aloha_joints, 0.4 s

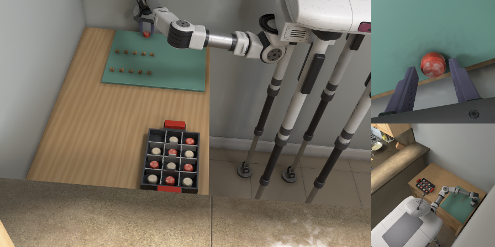R joints -13 99 95 83 78 80 -151, 755 -303 41, 0 -12 -99, 99 -14 1, 42. Torso joints 597. Base. Camera 602 1287 1140, -4 -68 -74, -100 -3 8
[-0.231, 1.728, 1.658, 1.449, 1.359, 1.395, -2.631, 0.38, 0.597, 0.000, 0.000, 0.000]

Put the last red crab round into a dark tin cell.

[-0.229, 1.715, 1.669, 1.447, 1.369, 1.382, -2.629, 0.38, 0.597, 0.000, 0.000, 0.000]
